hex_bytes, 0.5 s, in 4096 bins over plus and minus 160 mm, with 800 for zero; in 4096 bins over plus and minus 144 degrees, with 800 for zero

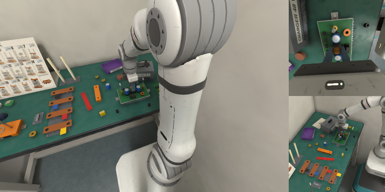R -70 486 475, 0 100 1, 34 1 -94, 26. Camera 554, 0 77 64, 100 0 0

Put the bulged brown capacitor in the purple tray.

6EA51A579800800800FFF
